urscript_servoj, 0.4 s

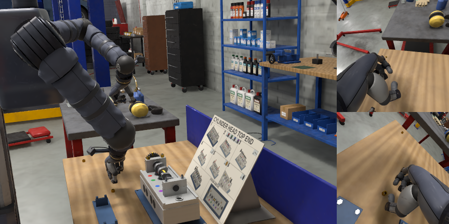R joints 35 -4 -95 66 49 -36 -18, 288 205 823, 0 0 -100, -5 100 0, 13, tips 17 27 106, 17 67 108, 6 43 74, -10 40 66, -21 39 60. L joints 97 57 -124 123 66 -101 -159, 411 364 1094, 36 14 -92, 54 -84 8, 12, tips 17 -28 106, 17 -66 108, 6 -44 74, -10 -40 66, -21 -39 59. Torso joints 901. Base. Camera 53 -1274 1452, 30 92 -23, 95 -32 -5
servoj([0.6146, -0.0693, -1.6572, 1.1600, 0.8556, -0.6217, -0.3076]) # right
rq_move(221) # right
set_thumb([0.017, 0.027, 0.106]) # right
set_index([0.017, 0.067, 0.108]) # right
set_middle([0.006, 0.043, 0.074]) # right
set_ring([-0.010, 0.040, 0.066]) # right
set_little([-0.021, 0.039, 0.060]) # right
servoj([1.6958, 0.9882, -2.1693, 2.1496, 1.1462, -1.7606, -2.7688]) # left
rq_move(224) # left
set_thumb([0.017, -0.028, 0.106]) # left
set_index([0.017, -0.066, 0.108]) # left
set_middle([0.006, -0.044, 0.074]) # left
set_ring([-0.010, -0.040, 0.066]) # left
set_little([-0.021, -0.039, 0.059]) # left
set_torso([0.901])
set_base([0.000, 0.000, 0.0000])

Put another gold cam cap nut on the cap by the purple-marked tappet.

servoj([0.5717, -0.0848, -1.6124, 1.1000, 0.8723, -0.6151, -0.4044]) # right
rq_move(222) # right
set_thumb([0.017, 0.027, 0.107]) # right
set_middle([0.006, 0.044, 0.074]) # right
set_ring([-0.010, 0.041, 0.066]) # right
set_little([-0.021, 0.039, 0.059]) # right
servoj([1.6962, 0.9894, -2.1695, 2.1505, 1.1454, -1.7602, -2.7689]) # left
set_thumb([0.017, -0.027, 0.106]) # left
set_index([0.017, -0.067, 0.108]) # left
set_base([0.000, 0.000, 0.0001])
